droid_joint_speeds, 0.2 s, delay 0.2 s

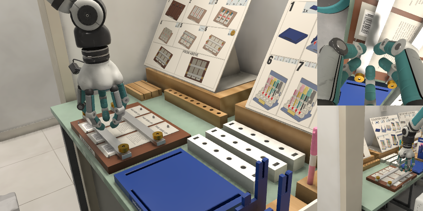R joints 24 9 128 0 43 12, 422 -163 80, -1 1 -100, 80 -60 -1, 31, tips 0 -23 147, 22 -7 146, 14 19 147, -14 19 147, -23 -8 147. Torso joints 571. Base. Camera 205 -822 392, 45 81 -39, 85 -52 -9

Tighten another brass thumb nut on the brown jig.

[-0.26, -0.06, 0.08, -0.04, 0.02, -1.81, 0.80, 0.000, 0.000, 0.000, 0.000, 0.000, 0.000, 0.000, 0.000, 0.000, 0.000, 0.000, 0.000, 0.000, 0.000, 0.000, 0.000, 0.000, 0.000, 0.00]
